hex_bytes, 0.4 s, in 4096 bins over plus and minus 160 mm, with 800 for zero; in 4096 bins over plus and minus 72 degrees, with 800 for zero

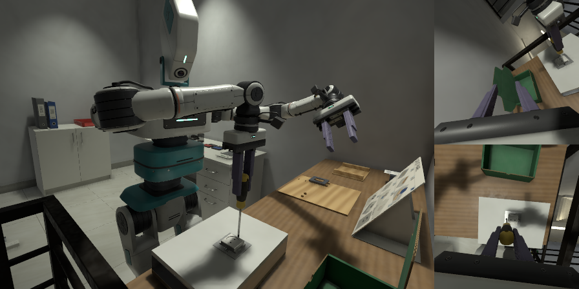R 80 254 564, 0 100 0, -70 0 -71, 33. L 347 113 582, -25 48 -84, -63 58 52, 50. Base. Camera 1296, 1 23 97, 100 -4 0

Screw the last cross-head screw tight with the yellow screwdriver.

808803715800800800D2C8008008008008008009B3800800800
